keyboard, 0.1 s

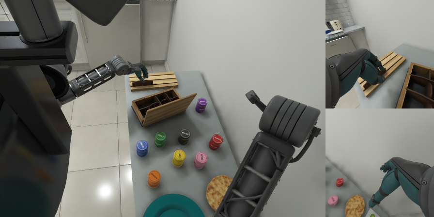R 337 459 274, 4 99 10, 92 -7 39, 96, tips 15 -12 123, 21 106 124, 4 106 125, -13 107 122. L -36 817 844, 42 91 -3, -22 6 -97, 18, tips 15 -30 125, 24 -63 125, 6 -63 126, -10 -40 66. Base. Camera 943, 7 79 61, 100 -8 0

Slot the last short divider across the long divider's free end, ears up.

L> a6 f3 w7 q4
